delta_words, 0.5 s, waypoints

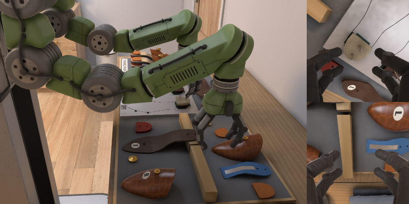R 169 439 599, 0 100 0, 99 0 10, 59, tips 19 -38 147, 18 37 147, -18 37 146, -18 -37 147. L 121 477 973, 1 100 2, -68 -1 73, 54, tips 19 36 146, 18 -35 146, -18 -35 146, -18 35 146. Base. Camera 565, 0 48 88, 100 -1 0

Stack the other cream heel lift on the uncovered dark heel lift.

R right 0 open 1t500500500m500500500r500500500 L right 60 up 11 away 183 tipnear 1 ccw 30 open 1t500500500i500500500m500500500r500500500 B500500500
